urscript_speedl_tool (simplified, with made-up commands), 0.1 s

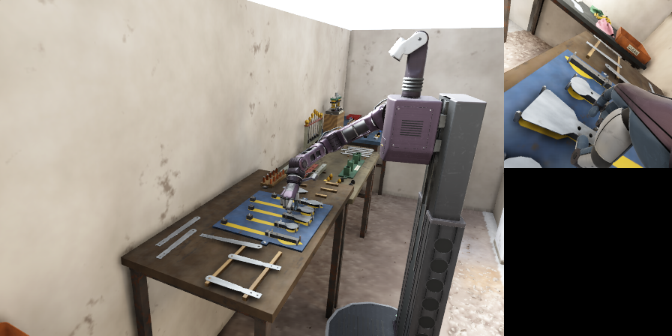R 172 606 1233, 8 99 -11, -51 -5 -86, 18, tips 14 18 90, 14 61 92, 5 37 62, -8 34 55, -18 33 50. Base. Camera 1462, 0 32 95, 100 -1 0

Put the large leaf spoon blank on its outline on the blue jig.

speedl(in_tool([-0.078, -0.168, -0.092, -0.01, -0.09, -0.09]), a=5)
rq_move(199)
set_thumb([0.000, 0.000, 0.000])
set_index([0.000, 0.000, 0.000])
set_middle([0.000, 0.000, 0.000])
set_ring([0.000, 0.000, 0.000])
set_little([0.000, 0.000, 0.000])
set_base([0.000, 0.000, 0.00])
